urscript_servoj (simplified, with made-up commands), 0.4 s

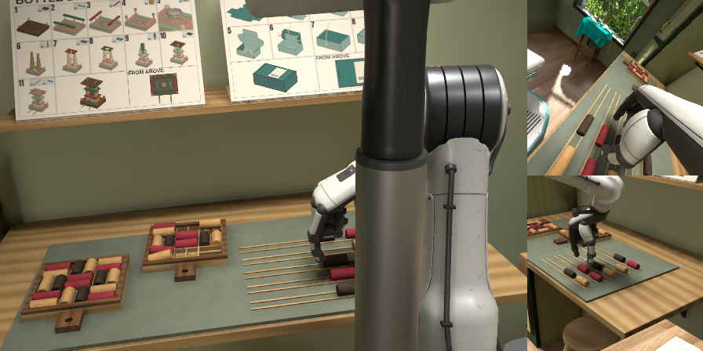R joints 22 7 106 9 94 -145, 505 -42 72, 2 0 -100, 14 99 1, 41, tips 22 23 177, 22 109 178, 9 62 106, -14 57 94, -30 56 85. Torso joints 425. Base. Camera -401 340 629, 90 -23 -36, -27 -96 -6
servoj([0.3846, 0.1275, 1.8549, 0.1596, 1.6396, -2.5221])
rq_move(179)
set_thumb([0.022, 0.023, 0.177])
set_index([0.022, 0.109, 0.178])
set_middle([0.009, 0.062, 0.106])
set_ring([-0.014, 0.057, 0.094])
set_little([-0.030, 0.056, 0.085])
set_torso([0.425])
set_base([0.000, 0.000, 0.0000])

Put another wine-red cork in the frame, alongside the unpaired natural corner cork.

servoj([0.3864, 0.1303, 1.8535, 0.1443, 1.6490, -2.5142])
set_thumb([0.021, 0.023, 0.177])
set_index([0.021, 0.110, 0.178])
set_ring([-0.014, 0.058, 0.093])
set_little([-0.030, 0.056, 0.084])
set_base([0.000, 0.000, 0.0001])
